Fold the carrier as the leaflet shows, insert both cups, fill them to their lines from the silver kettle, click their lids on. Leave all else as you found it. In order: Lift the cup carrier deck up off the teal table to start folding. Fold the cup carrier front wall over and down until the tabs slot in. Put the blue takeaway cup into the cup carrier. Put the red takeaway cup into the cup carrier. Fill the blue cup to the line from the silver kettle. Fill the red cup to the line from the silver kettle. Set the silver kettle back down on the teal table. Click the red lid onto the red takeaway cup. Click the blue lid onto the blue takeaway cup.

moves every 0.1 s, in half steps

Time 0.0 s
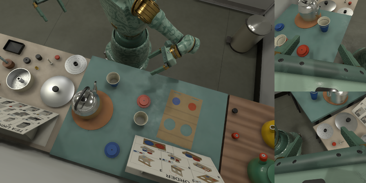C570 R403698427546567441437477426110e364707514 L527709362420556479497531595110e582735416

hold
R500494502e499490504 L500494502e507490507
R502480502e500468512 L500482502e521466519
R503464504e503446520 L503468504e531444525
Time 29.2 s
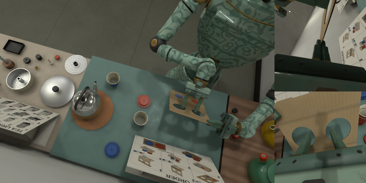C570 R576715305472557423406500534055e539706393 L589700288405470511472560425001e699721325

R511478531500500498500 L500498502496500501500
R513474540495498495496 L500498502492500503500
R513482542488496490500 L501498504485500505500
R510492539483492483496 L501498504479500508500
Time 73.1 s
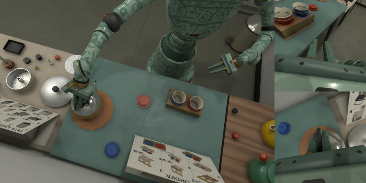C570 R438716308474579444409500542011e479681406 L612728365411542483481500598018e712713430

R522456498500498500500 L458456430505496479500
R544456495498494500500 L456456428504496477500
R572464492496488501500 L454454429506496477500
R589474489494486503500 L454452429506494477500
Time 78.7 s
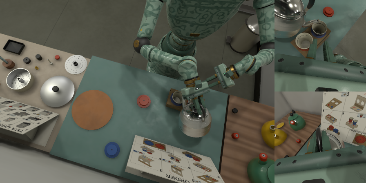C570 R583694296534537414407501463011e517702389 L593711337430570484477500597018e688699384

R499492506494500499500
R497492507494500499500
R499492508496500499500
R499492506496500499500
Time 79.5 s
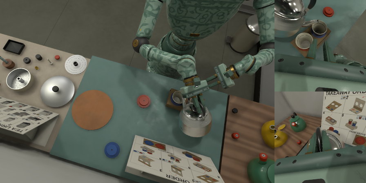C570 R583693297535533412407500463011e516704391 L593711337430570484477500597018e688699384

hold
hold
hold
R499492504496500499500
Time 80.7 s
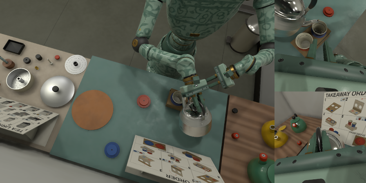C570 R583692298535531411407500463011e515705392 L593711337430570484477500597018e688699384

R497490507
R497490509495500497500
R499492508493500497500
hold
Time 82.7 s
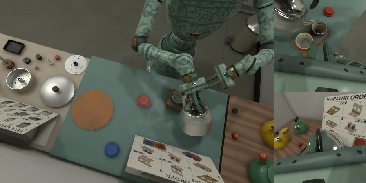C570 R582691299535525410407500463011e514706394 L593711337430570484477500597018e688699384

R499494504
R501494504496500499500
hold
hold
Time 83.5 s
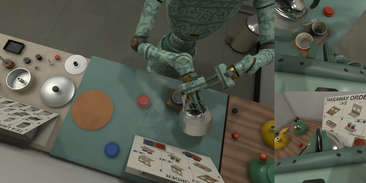C570 R582691300535524410407500463011e514707395 L593711337430570484477500597018e688699384

hold
hold
R500494502498500498500
R500494502496500499500
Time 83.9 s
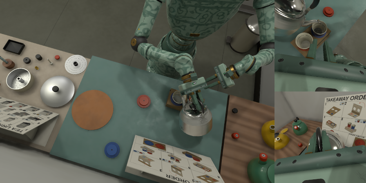C570 R582690300536524410407500463011e514707395 L593711337430570484477500597018e688699384

hold
R501494504498500498500
R500492502496500499500
hold
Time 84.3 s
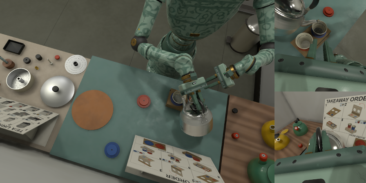C570 R582690300536522409407500463011e514707395 L593711337430570484477500597018e688699384

R500494502
R501494504498500498500
R500492502495500497500
hold
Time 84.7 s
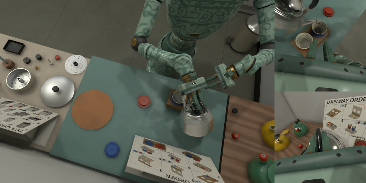C570 R582690300536520409407500463011e514707395 L593711337430570484477500597018e688699384

R500494502496500499500
hold
hold
hold
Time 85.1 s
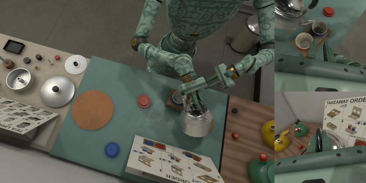C570 R582690300536520409407500463011e514708396 L593711337430570484477500597018e688699384

hold
R499494504496500499500
hold
R499494504
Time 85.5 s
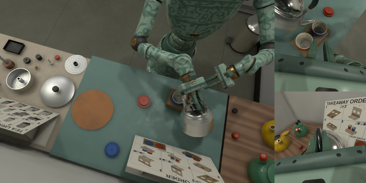C570 R582690300536519409407500463011e514708396 L593711337430570484477500597018e688699384

R499492504
R501492504496500499500
R501492504
R499494506496500499500
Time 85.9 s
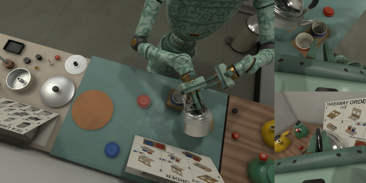C570 R582689300536518408407500463011e514708396 L593711337430570484477500597018e688699384

hold
hold
R500494502498500498500
hold
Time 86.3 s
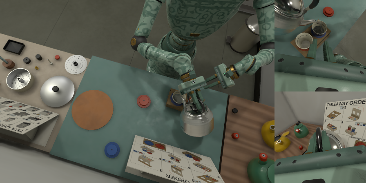C570 R582689300536517408407500463011e513709397 L593711337430570484477500597018e688699384

hold
hold
hold
hold
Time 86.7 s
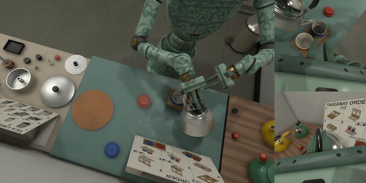C570 R582689300536517408407500463011e513709397 L593711337430570484477500597018e688699384

hold
hold
hold
hold
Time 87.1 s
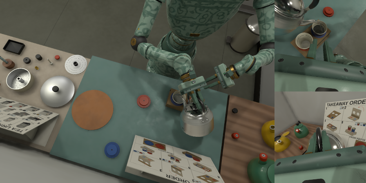C570 R582689300536517408407500463011e513709397 L593711337430570484477500597018e688699384

hold
hold
hold
hold
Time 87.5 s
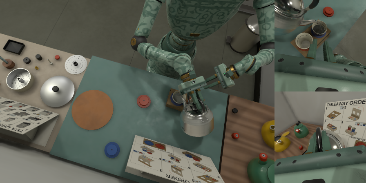C570 R582689300536517408407500463011e513709397 L593711337430570484477500597018e688699384

hold
hold
hold
hold
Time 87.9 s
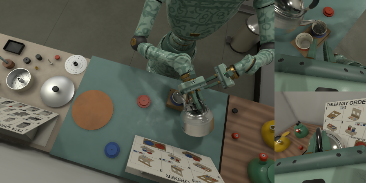C570 R582689300536517408407500463011e513709397 L593711337430570484477500597018e688699384

hold
hold
hold
hold
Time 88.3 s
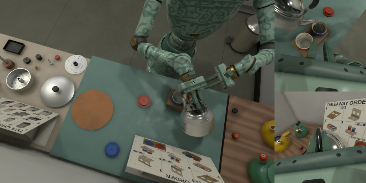C570 R582689300536517408407500463011e513709397 L593711337430570484477500597018e688699384

R500496502
R502498498502500502500
R505502491509500503500
R509506480515500506500
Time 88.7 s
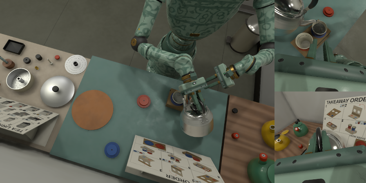C570 R582690299536523409407501463011e514707395 L593711337430570484477500597018e688699384

R512512474517500507500
R511510478515500508500
R508506487511500504500
hold
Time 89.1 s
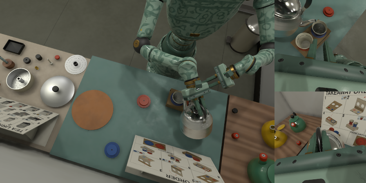C570 R584693294535534413407500463011e517702389 L593711337430570484477500597018e688699384

R500496502500500500500
R498496502
hold
hold
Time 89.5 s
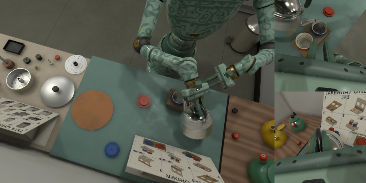C570 R584693294534535413407500463011e517702389 L593711337430570484477500597018e688699384

hold
hold
R506484499500502500500 L511498502500496500500
R515472495500506500500e530496487 L524498500500492500500e514508514
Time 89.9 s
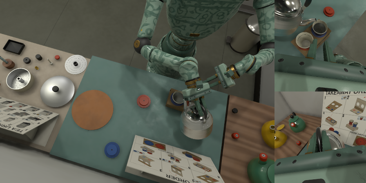C570 R585691294533535413407500464011e518701388 L594711337430570483475500597018e689699384

R538464488498512500500e559494478 L544498499498484500500
R556468481498516498500e579490473 L561498498498478500500
R565490477498516498500e586492478 L568498497500474500500
R561514478500516500500 L564498496500476500500
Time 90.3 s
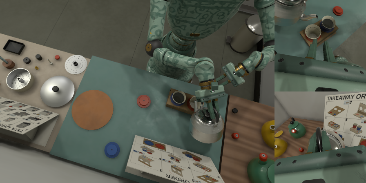C570 R596688288523534409403500475011e532700383 L607711336434569471460500592018e697701390

R544528487500512500500 L548500496500482500500
R523524494500508500500 L532498499500488500500
R508514501 L514498502
hold
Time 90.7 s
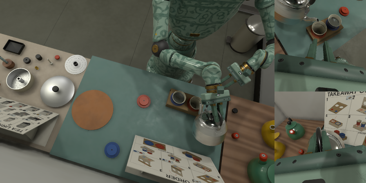C570 R601693287519535408402500480011e541700383 L613711335436569466453500588018e702701394

hold
R500496502500500500500
hold
hold
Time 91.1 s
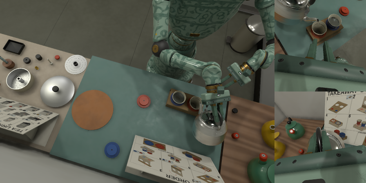C570 R601693287519535408402500480011e541700383 L613711335436569467453500588018e702701394

R499492506496500499500
R498488511492500499500
R496486515488500498500
R497484517485500496500
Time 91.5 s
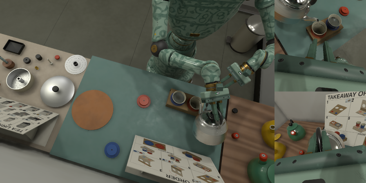C570 R601691288519529406402500480011e539702384 L613711335436569467453500588018e702701394

R497486517488500498500
R496488515492500499500
R498490511493500497500
R499492508493500497500
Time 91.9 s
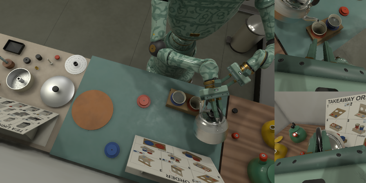C570 R600690291520523405402501480011e538704386 L613711335436569467453500588018e702701394

R499494506
R499492506496500501500
R499492506494500499500
R497494509494500499500
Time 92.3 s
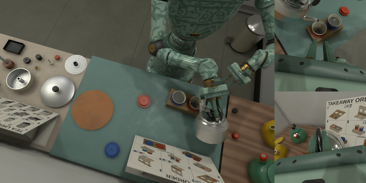C570 R600689292519520404402500480011e537705387 L613711335436569467453500588018e702701394

R497494509496500499500
R499494508496500499500
hold
R501494504496500499500
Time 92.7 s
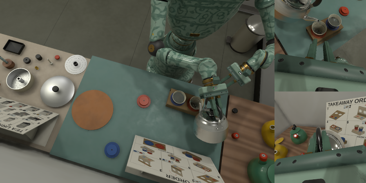C570 R600689293519519404402500480011e536706388 L613711335436569467453500588018e702701394

hold
hold
hold
hold
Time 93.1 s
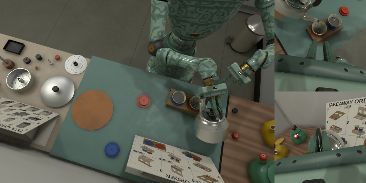C570 R600689293519518404402500480011e536706388 L613711335436569467453500588018e702701394

R499494504496500501500
R499494506
R499494506496500499500
R499492506496500499500
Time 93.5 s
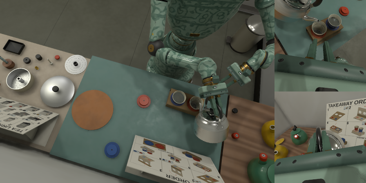C570 R600689293519517403402500480011e536706388 L613711335436569467453500588018e702701394

R499494504496500499500
hold
hold
hold
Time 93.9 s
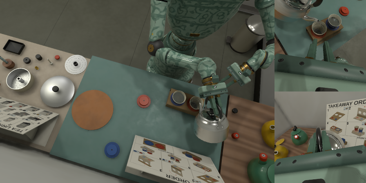C570 R599689294520516403402500480011e536707388 L613711335436569467453500588018e702701394

hold
hold
R499494504496500501500
hold
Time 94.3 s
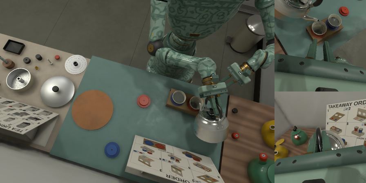C570 R599688294519515403402500480011e535707389 L613711335436569467453500588018e702701394

R500494502496500499500
hold
R500494502496500499500
hold
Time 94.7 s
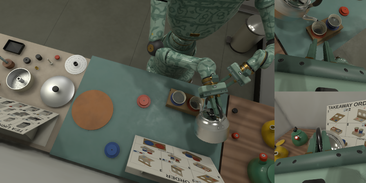C570 R600688294520513403402500480011e535707389 L613711335436569467453500588018e702701394

R498496502496500499500
R498494502
R500494502496500501500
R500494502496500501500
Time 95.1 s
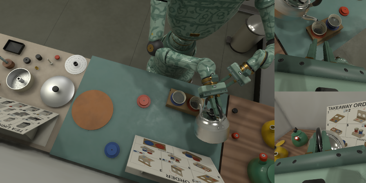C570 R599688294520512403402500480011e535707389 L613711335436569467453500588018e702701394

R500494502496500499500
R498496502496500499500
hold
R500496502
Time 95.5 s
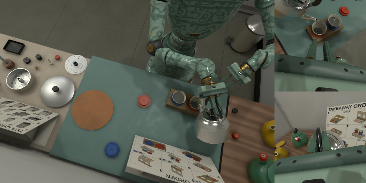C570 R599688294520510402402500480011e535708389 L613711335436569467453500588018e702701394

hold
hold
hold
hold
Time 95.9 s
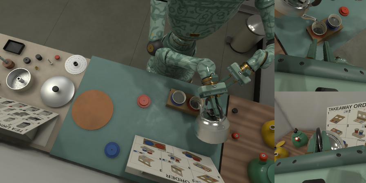C570 R600688294520510403402500480011e535707389 L613711335436569467453500588018e702701394

R499494504
R499494504496500499500
hold
R501496504
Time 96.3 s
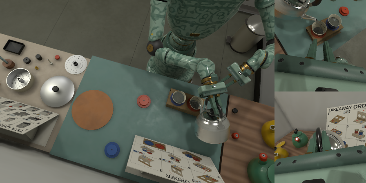C570 R599688294520509402402500480011e535708389 L613711335436569467453500588018e702701394

hold
R499494504496500499500
R499494504
hold
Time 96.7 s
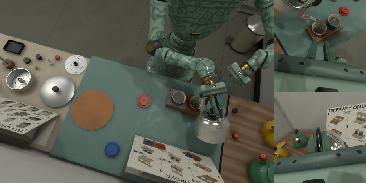C570 R599687294520508402402500480011e535708390 L613711335436569467453500588018e702701394

hold
hold
hold
hold
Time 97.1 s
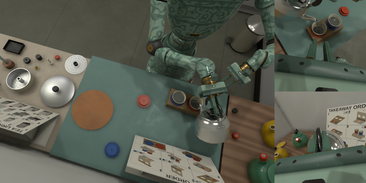C570 R599687294520508402402500480011e535708390 L613711335436569467453500588018e702701394

hold
hold
hold
hold
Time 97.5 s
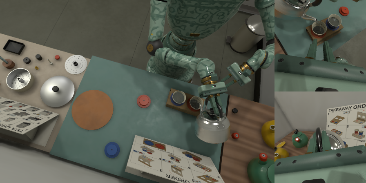C570 R599687294520508402402500480011e535708390 L613711335436569467453500588018e702701394

hold
hold
hold
hold
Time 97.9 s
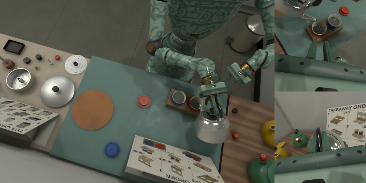C570 R599687294520508402402500480011e535708390 L613711335436569467453500588018e702701394

hold
hold
hold
hold
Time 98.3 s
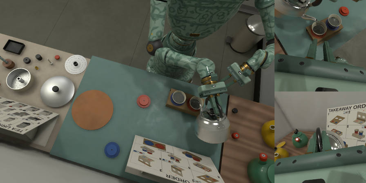C570 R599687294520508402402500480011e535708390 L613711335436569467453500588018e702701394

hold
hold
hold
hold
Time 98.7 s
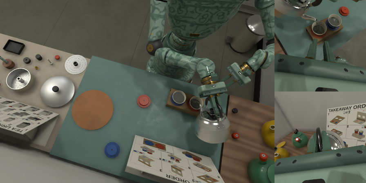C570 R599687294520508402402500480011e535708390 L613711335436569467453500588018e702701394

hold
hold
hold
hold
